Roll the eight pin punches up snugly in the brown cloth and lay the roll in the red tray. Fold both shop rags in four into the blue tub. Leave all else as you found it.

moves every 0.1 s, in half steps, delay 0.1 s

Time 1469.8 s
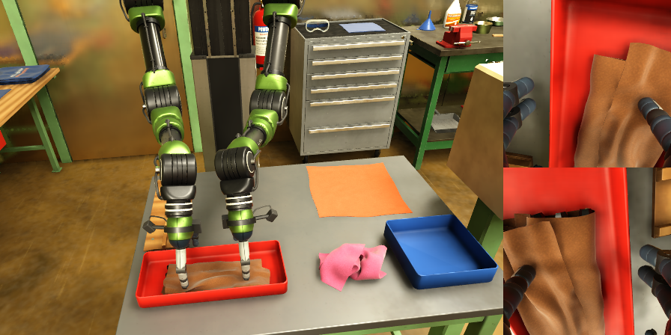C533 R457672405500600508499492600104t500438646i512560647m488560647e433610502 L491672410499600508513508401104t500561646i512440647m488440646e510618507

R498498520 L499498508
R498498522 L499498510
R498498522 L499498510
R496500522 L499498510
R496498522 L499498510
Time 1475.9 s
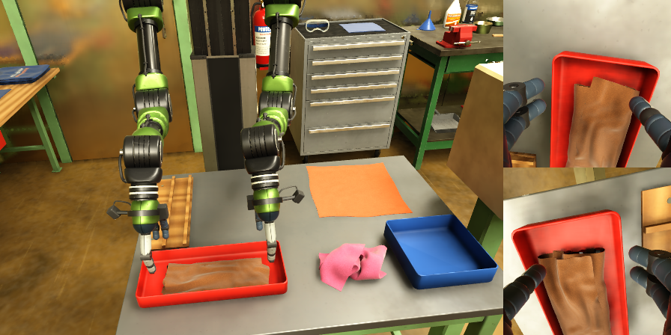C533 R442659401500600504499496600082t500450646i512549646m488550647e426612502 L505659407500600503513503401084t500552646i512450647m488451647e516619508

R526502496498500500500t500504500i500496500m500495500 L477502488i500504500
R528502496t500505500i500495500m500495500 L477502488498500500500t500491499i500504500m500505500
R530504495t500504500i500496500m500495500 L475504490t500497500i500504500
R530504497t500505500i500495500m500495500 L475504490t500496500i500505500m500505500
R528504498t500504500i500495500m500495500 L475504490t500495500i500505500m500504500
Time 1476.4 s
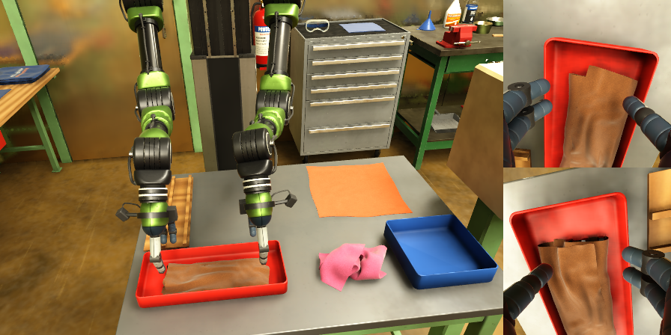C533 R447660400500600503499497600068t500457645i512542646m488543647e428610501 L501660405500600502513502401071t500545646i512456647m488458647e514618506

R528504498t500505500i500495500m500495500 L477504488498500500500t500496500i500505500m500505500
R528506496t500505500i500495500m500495500 L477504490t500496500i500505500m500504500
R526506496t500505500i500495500m500495500 L477506490t500495500i500505500m500505500
R524506496t500505500i500495500m500495500 L479506492i500505500m500505500
R522506498t500505500i500495500m500495500 L481506492498500500500t500495500i500505500m500505500
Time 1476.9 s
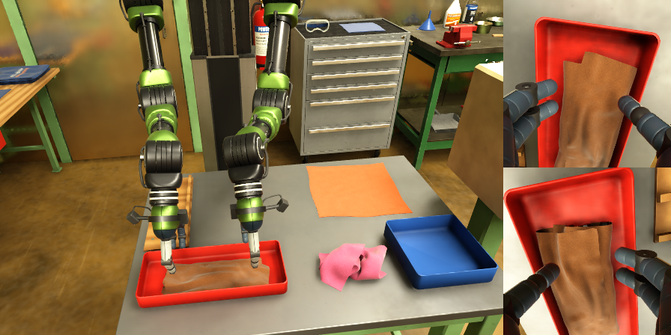C533 R452661399500600503499497600054t500464646i512535646m488536647e431608499 L496661402500600501513501401059t500539646i512463647m488464647e512616504

R520506498t500504500i500495500m500495500 L483506493t500495500i500505500m500505500
R518506498t500505500i500495500m500495500 L484506495498500500500t500495500i500506500m500505500
R516508499t500505500i500495500m500495500 L486508495t500494500i500506500m500505500
R512508499t500505500i500495500m500495500 L490508497t500494500i500506500m500506500
R508510501t500504500i500495500m500495500 L492508499498500500500t500494500i500505500
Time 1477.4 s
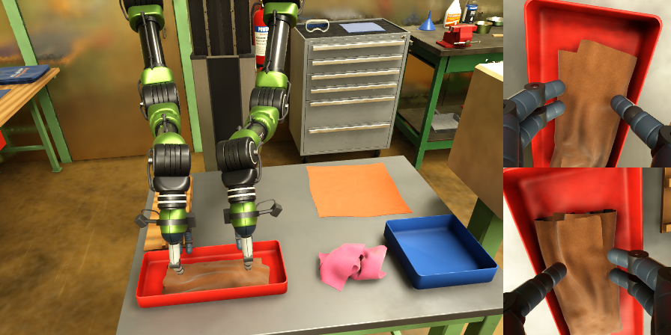C533 R456663398500600503499497600040t500471646i512528647m488529647e433606498 L493663400500600500513500401044t500532646i512471647m488471647e510614502

R504512502t500503499i500498499m500498499 L496512500t500493498i500505499m500505499
R502516504t500511497i500493498m500492498 L498516500t500487496i500511497m500510497
R500522502t500504499i500498499m500498499 L498522502t500499500i500500499m500499500
R500526502t500508498i500494499m500494499 L500528502i500497501m500497501
R500530502t500495501i500502501m500502501 L500530502t500506502
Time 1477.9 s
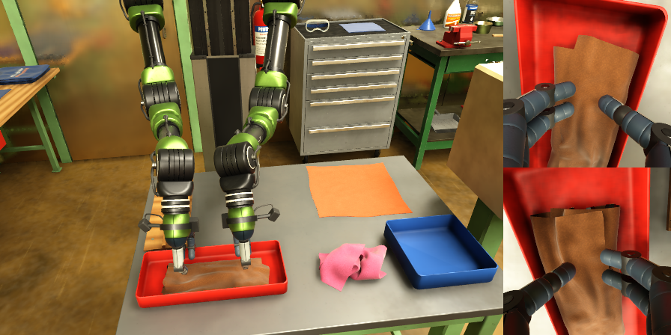C533 R458666398500600503499497600023t500481644i512521645m488521645e434605497 L492666400500600500513500401023t500520644i512480645m488480645e509614502

R500530502t500494502 L500530502
R500526504t500494502 L500526502
R498518504i500502501 L500520502
R498512504 L500514504
R498508504 L498508504
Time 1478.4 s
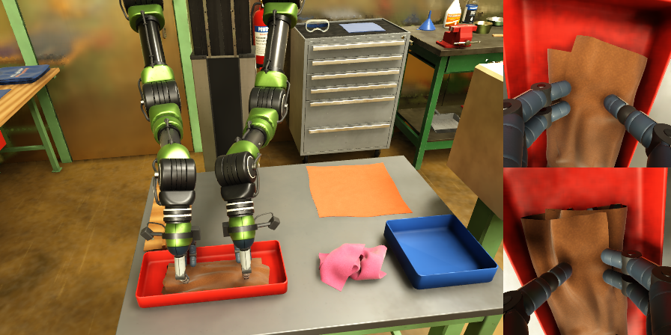C533 R458672397500600503499497600029t500476645i512523646m488523646e434604497 L492672400500600500513500401033t500526646i512476647m488476647e509614502

R498506502
hold
L500500502
hold
R500498504
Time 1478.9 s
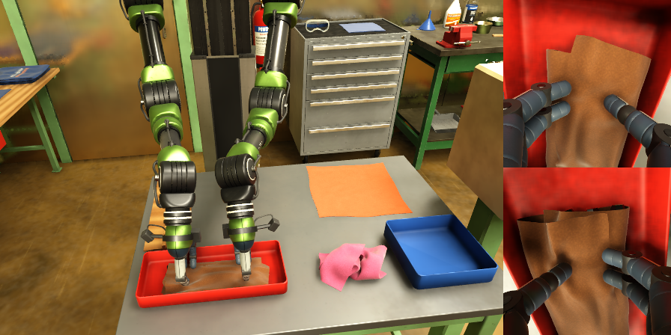C533 R458673397500600503499497600030t500476645i512523647m488523646e434604496 L492673400500600500513500401033t500526646i512476647m488476647e509614502

hold
Rt500499500 Li500499500
hold
Rt500501500i500499500 Lt500499500
Rt500501500m500500501 L500500502502500500500
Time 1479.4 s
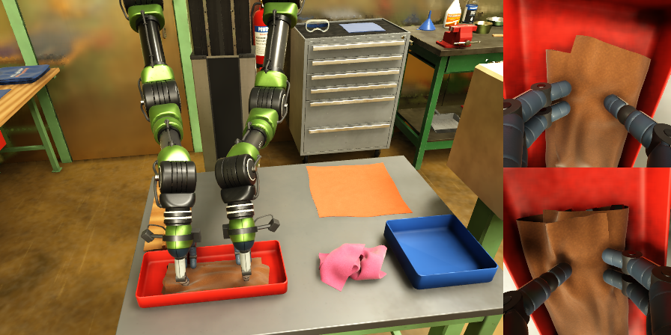C533 R458673398500600503499497600030t500476645i512523647m488523646e434604497 L492673400500600500513500401033t500526646i512476646m488476647e509614502

R500500502m500501500 L500500502504500500500
Rt500507498i500494499m500495499 L500500500t500494498i500505499m500505499
Rt500513496i500489497m500490497 Lt500487496i500510498m500510498
R498498502t500519492i500484494m500484495 L500500498t500480492i500515495m500516495
Rt500515494m500487496 Lt500481492i500516495m500516494
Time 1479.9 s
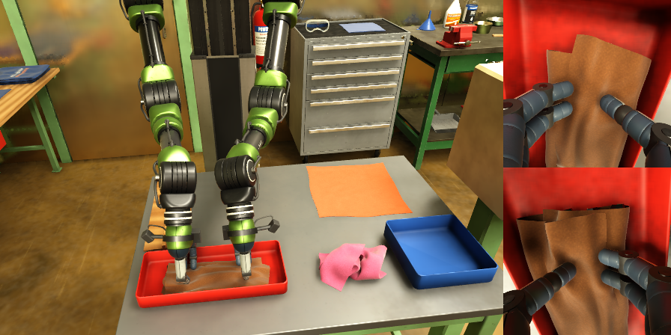C533 R458674397500600503499497600018t500483644i512518646m488519645e434604496 L492673400500600502513502401022t500519644i512480646m488480646e509613501

Rt500506499i500494499m500493499 L500498500t500490496i500510497m500510497
Rt500499502i500500501m500499501 L500498500t500514507i500491504m500491504
R498496504t500495503i500503502m500503502 L502498500502500500500t500516507
Rt500491504i500506503m500506503 L502498500t500512506i500492504m500491504
Rt500489505i500509504m500508503
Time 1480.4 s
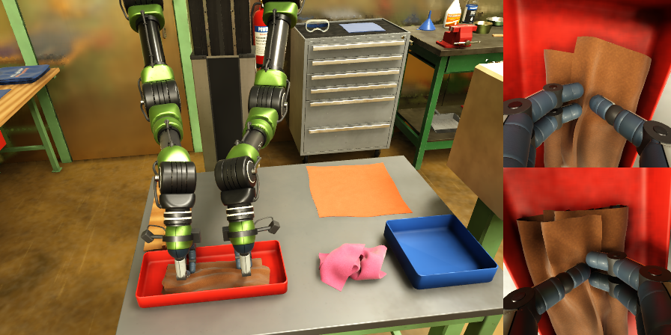C533 R458674397500600503499497600000t500494641i512508643m488509643e434604496 L492673399500600502513502401012t500514643i512485645m488486645e509612500

Ri500506503m500505503 L500498498t500498500i500501500m500502500
R498498504t500496502m500503501 Lt500490496i500508497m500509497
Rt500499500 Lt500483492i500514495m500515495
Rt500505498i500496499m500497499 Lt500481491i500516494m500516494
Rt500510496i500493497m500493498 Lt500489495i500510496m500510496
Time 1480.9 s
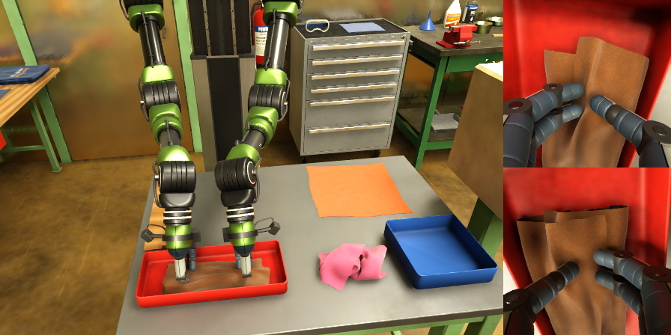C533 R457673398500600503499497600014t500483645i512515646m488515646e434604497 L492673398500600503513503401001t500508641i512490644m488490644e509611499

Rt500512495i500491496m500491497 Lt500495499i500505499m500504499
R498498502498500500500t500508497i500494498m500494498 Lt500499501i500502500m500501500
Rt500501500i500498500m500498500 Lt500501502i500500501m500499501
Rt500497502i500502501m500502501 Lt500503502i500499501m500499501
Rt500496503i500503502m500503502 Lt500503502m500498501
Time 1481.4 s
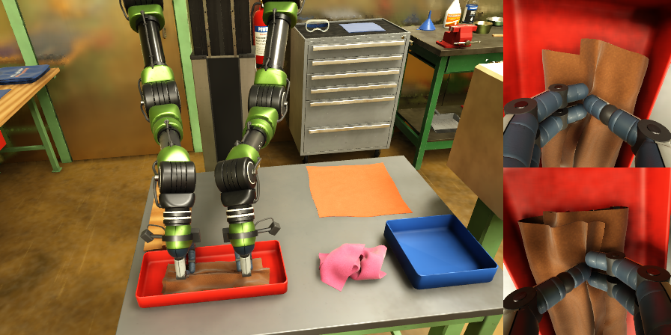C533 R457673398500600502499498600000t500495641i512507643m488507644e434605497 L492673398500600503513503401000t500505641i512492644m488493644e509611499

Rt500496503 Lt500503502i500498501m500498501
Ri500502502m500502501 L500498502t500503501i500498501m500498501
R500498504 Lt500503501
Lt500503501m500498501
Li500499501
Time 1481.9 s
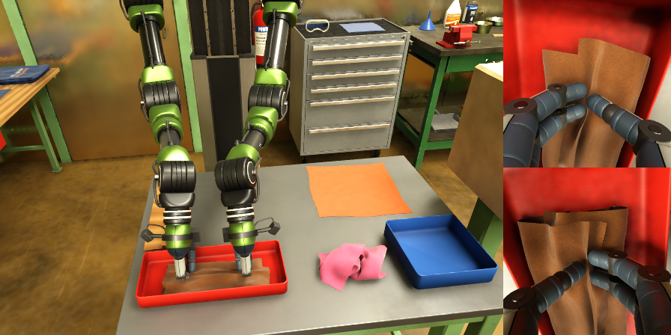C533 R457673398500600502499498600003t500490644i512510646m488510646e434605497 L492673398500600503513503401001t500509644i512491645m488491645e509611499

R498498504t500499500 Lt500502501i500498501m500498501
hold
Rm500501501 Lt500502501
Rt500499501
hold
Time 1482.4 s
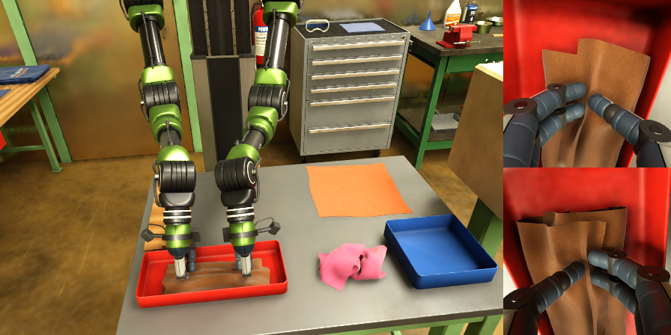C533 R457673398500600502499498600004t500489644i512510646m488510646e434605497 L492673398500600503513503401003t500510644i512490646m488490646e509611499

hold
hold
hold
Rt500505498i500497499m500496499 Lt500497499i500503499m500502499
Rt500513494i500491496m500490496 Lt500490496i500508497m500508497
Rt500520489i500485493m500484493 Lt500483491i500514494m500514494
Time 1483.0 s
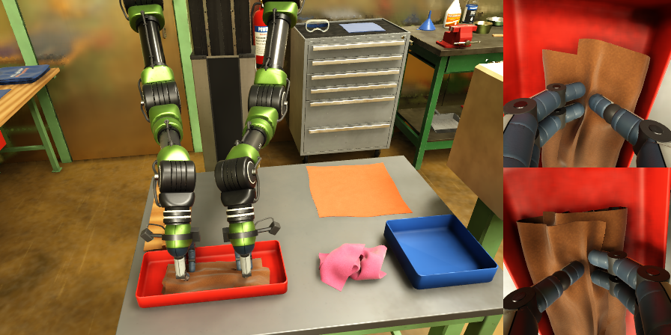C533 R457673398500600502499498600003t500489645i512510646m488510646e434605497 L492673398500600503513502401003t500510644i512490646m488491646e509611499

Rt500517490i500486493m500486493 Lt500484491i500514494m500514494
R500498504t500514492i500489495
Rt500512494
Lt500485491
Rm500489495 Lt500485492
